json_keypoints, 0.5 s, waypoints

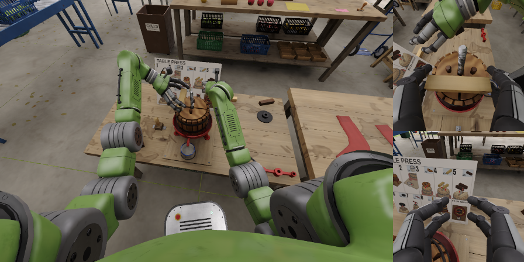R 702 -160 257, 84 -8 -53, -9 -100 0, 34, tips 18 -25 147, 18 25 147, -18 25 147, -18 -26 147. L 609 2 281, -16 -75 -64, -98 21 0, 106, tips 18 63 148, 18 -59 149, -18 -69 147, -18 69 147. Base. Camera 104 -8 768, 53 -6 -84, -11 -99 0
{"right": {"points": [600.3, -151.2, 320.9, 703.9, -133.5, 257.0, 699.2, -187.0, 257.2], "thumb": [18.4, -24.8, 146.5], "index": [18.4, 24.9, 146.8], "middle": [-18.4, 25.4, 146.5], "ring": [-18.4, -25.5, 146.7]}, "left": {"points": [627.6, 91.6, 358.6, 547.1, 15.0, 281.0, 670.3, -11.4, 281.6], "thumb": [18.4, 62.7, 148.4], "index": [18.4, -59.3, 149.1], "middle": [-18.4, -69.0, 146.8], "ring": [-18.4, 68.7, 146.9]}, "base": [0.0, 0.0, 0.000]}

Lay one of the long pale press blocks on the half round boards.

{"right": {"points": [600.0, -151.0, 320.8, 703.5, -133.2, 256.9, 698.9, -186.8, 257.2], "thumb": [18.4, -25.3, 146.5], "index": [18.4, 25.3, 146.8], "middle": [-18.4, 26.0, 146.3], "ring": [-18.4, -25.3, 146.6]}, "left": {"points": [626.4, 76.7, 351.1, 541.6, 4.9, 273.4, 663.2, -28.6, 274.0], "thumb": [18.4, 62.9, 148.5], "index": [18.4, -59.6, 149.1], "middle": [-18.4, -60.0, 149.1], "ring": [-18.4, 59.7, 149.3]}, "base": [-0.1, -0.2, 0.000]}
